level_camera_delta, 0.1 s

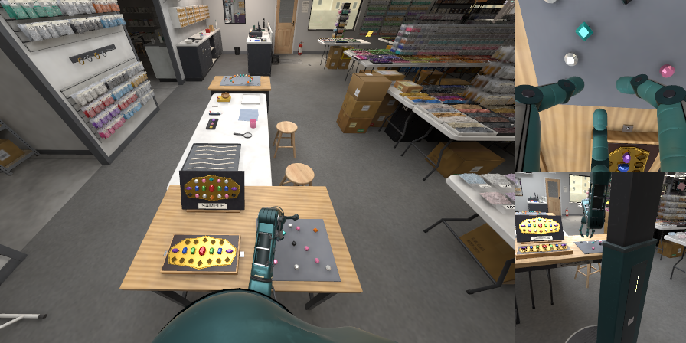R 69 758 364, -1 100 0, -45 -1 -89, 43, tips 0 -30 153, 26 15 152, -26 15 152. Base. Head -19 45. Camera 833, 0 71 71, 100 0 0

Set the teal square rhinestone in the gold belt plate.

R549518519500511499501t500500500i500500500m499501500 B500500500
